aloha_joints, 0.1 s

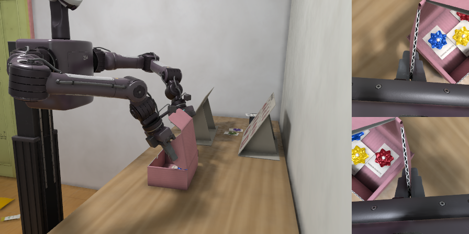R joints 84 52 -93 104 -53 -14 87, 570 -144 136, 43 29 -86, 72 -68 13, 2. L joints 87 51 -97 105 -51 -14 90, 566 139 136, 42 -28 -86, -72 -68 -13, 2. Torso joints 738. Base. Camera 819 -1080 503, -24 94 -23, 97 25 2
[1.523, 0.892, -1.699, 1.826, -0.899, -0.237, 1.568, 0.02, 1.465, 0.906, -1.627, 1.807, -0.918, -0.237, 1.523, 0.02, 0.738, 0.000, 0.000, 0.000]

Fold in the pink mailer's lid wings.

[1.475, 0.851, -1.659, 1.907, -0.958, -0.450, 1.954, 0.00, 1.418, 0.860, -1.591, 1.892, -0.976, -0.458, 1.911, 0.00, 0.738, 0.000, 0.000, 0.000]
